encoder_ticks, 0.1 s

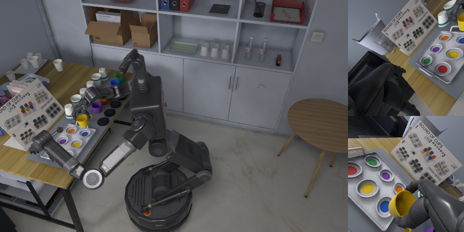R joints 50 30 -44 125 26 -110 59, 461 -140 885, 0 0 -100, 99 -13 0, 64, tips 16 7 125, 24 86 125, 6 86 125, -10 43 56, -22 42 51. L joints 68 43 -41 92 72 -82 -4, 568 222 958, 0 0 -100, -77 64 0, 96, tips 15 12 123, 21 -106 124, 4 -106 125, -13 -107 122, -28 -104 102. Torso joints 238. Base. Camera -85 1235 2094, -3 -75 -66, -100 5 -1
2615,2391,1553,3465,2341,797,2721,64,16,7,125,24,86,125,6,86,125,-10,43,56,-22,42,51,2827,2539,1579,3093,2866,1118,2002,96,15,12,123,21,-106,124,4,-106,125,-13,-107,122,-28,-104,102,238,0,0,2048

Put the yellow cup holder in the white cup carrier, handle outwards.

2710,2326,1417,3386,2315,728,2926,50,16,18,125,23,81,125,6,81,125,-10,43,56,-22,42,51,2805,2554,1592,3044,2926,1133,1860,96,15,12,123,21,-106,124,4,-106,125,-13,-107,122,-28,-104,102,238,0,0,2048
